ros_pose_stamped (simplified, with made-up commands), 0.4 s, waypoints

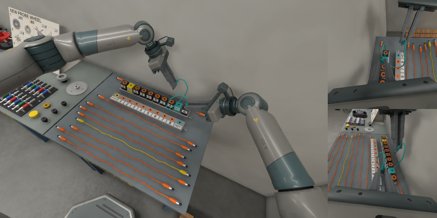R 697 -213 178, 19 73 -66, 97 -23 2, 13. L 777 -102 202, 14 -53 -83, -97 -23 -2, 13. Base. Camera 263 -250 682, 58 20 -79, 42 -90 8
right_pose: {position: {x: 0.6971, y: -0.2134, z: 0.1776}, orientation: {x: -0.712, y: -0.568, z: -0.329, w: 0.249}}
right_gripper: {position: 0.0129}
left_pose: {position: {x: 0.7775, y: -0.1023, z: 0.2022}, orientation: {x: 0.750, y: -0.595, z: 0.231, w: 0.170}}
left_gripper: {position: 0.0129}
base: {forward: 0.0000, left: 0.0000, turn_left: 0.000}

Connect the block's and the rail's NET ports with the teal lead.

right_pose: {position: {x: 0.6947, y: -0.2067, z: 0.0994}, orientation: {x: -0.686, y: -0.526, z: -0.399, w: 0.307}}
right_gripper: {position: 0.0000}
left_pose: {position: {x: 0.7791, y: -0.1422, z: 0.1381}, orientation: {x: 0.733, y: -0.561, z: 0.305, w: 0.233}}
left_gripper: {position: 0.0000}
base: {forward: 0.0003, left: -0.0005, turn_left: 0.000}
